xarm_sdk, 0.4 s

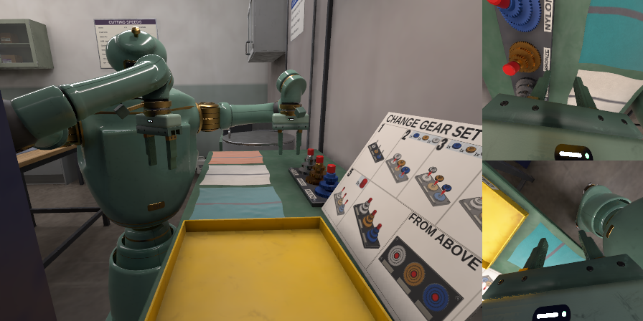R 383 -37 149, 0 0 -100, -92 -39 0, 60. L 423 374 127, 0 1 -100, -64 -77 0, 45. Base. Camera 1017 -241 322, -79 56 -26, 58 81 -1
right.set_servo_cartesian([383.0, -36.7, 149.4, 180.0, -0.2, -67.1])
right.set_gripper_position(464)
left.set_servo_cartesian([423.3, 374.2, 127.1, -179.9, 0.4, -39.6])
left.set_gripper_position(347)
base.move(0.0, 0.0, 0.0)

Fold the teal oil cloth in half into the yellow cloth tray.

right.set_servo_cartesian([381.6, -4.9, 131.6, 180.1, -0.2, -79.5])
right.set_gripper_position(417)
left.set_servo_cartesian([436.9, 336.4, 116.5, -179.9, 0.1, -57.3])
